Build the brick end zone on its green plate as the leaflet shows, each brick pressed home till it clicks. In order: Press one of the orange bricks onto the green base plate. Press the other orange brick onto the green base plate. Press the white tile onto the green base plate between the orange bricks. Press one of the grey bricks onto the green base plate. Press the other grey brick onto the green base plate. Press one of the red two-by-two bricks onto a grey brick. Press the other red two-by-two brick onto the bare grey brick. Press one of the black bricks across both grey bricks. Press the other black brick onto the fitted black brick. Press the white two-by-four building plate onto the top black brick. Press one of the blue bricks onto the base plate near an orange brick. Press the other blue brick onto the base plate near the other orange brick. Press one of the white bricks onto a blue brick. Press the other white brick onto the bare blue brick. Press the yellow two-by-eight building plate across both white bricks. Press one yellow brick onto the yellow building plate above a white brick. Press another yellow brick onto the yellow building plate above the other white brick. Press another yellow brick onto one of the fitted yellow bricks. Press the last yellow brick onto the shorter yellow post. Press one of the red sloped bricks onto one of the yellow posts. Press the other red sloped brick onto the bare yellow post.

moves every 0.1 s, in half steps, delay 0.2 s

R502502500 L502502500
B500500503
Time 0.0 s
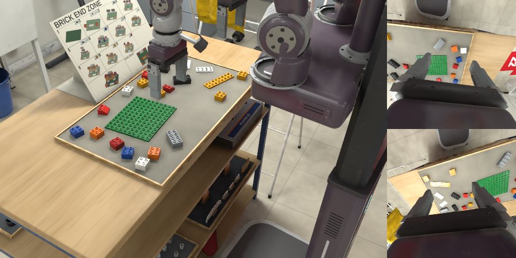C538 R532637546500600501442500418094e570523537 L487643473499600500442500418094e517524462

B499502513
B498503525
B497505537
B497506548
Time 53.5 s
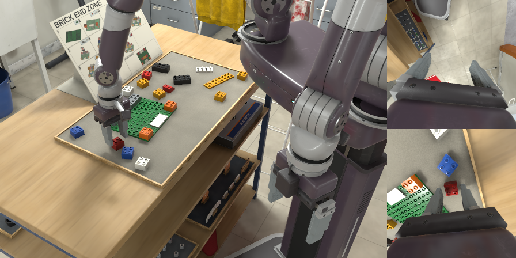C538 R446696484500600500430500429043e475576488 L547643368499600499549500413094e569524391

R502512500
R500506500500500502497
hold
R502502500500500500497
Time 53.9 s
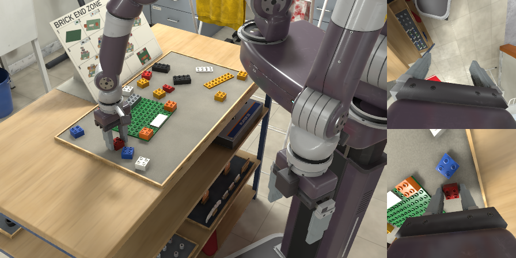C538 R445699484500600500430500429037e474580488 L547643368500600499549500413094e569524391

hold
R502500500500500500497
hold
R500502502500500500497
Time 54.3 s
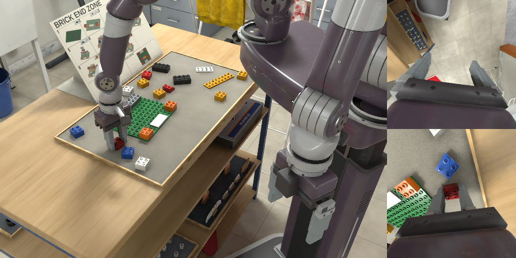C538 R446700484500600500430500429031e474580488 L547643368500600499549500413094e569524391

R500502502
hold
R504488504500500500490
R503466514500498500490
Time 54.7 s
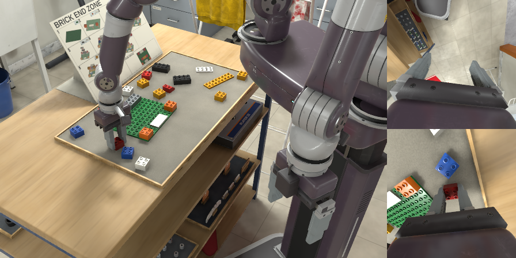C538 R445700484500600500430500429031e474580488 L547643368500600499549500413094e569524391

R505454538500494500490
R513458573500490500500
R517466597500486500500
R517474605500480500500
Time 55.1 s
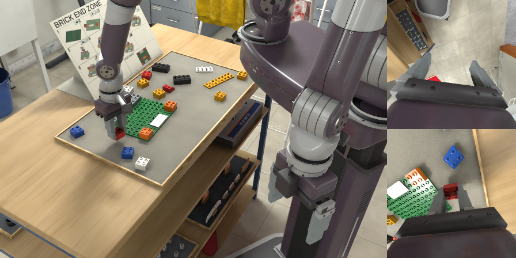C538 R446692491500600500432499427030e475574491 L547643367500600500549500413094e569524391

R516482607502478500500
R518490608502478498500
R518496608502478498500
R518500610502480500500
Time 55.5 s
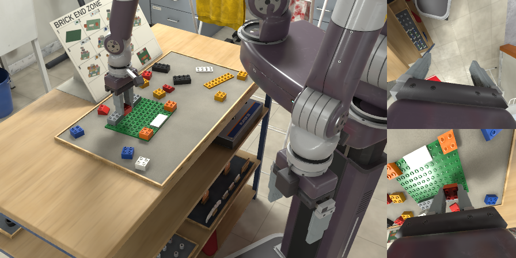C538 R450687514499600499443499418030e477567508 L547643368499600500549500413094e569524391

R517508599502484500500e509508569 Le502500500
R513516577502488500500
R508522551502492500500
R504524526
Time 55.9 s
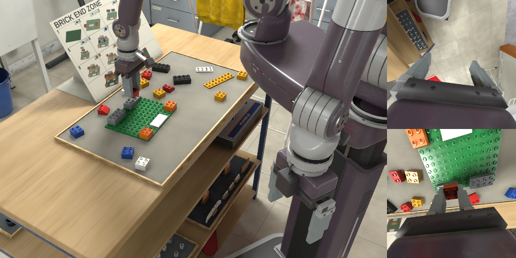C538 R453687536500600499455499411030e480567524 L547642368499600499549500413094e570524391

R503518508
R502508502
hold
hold
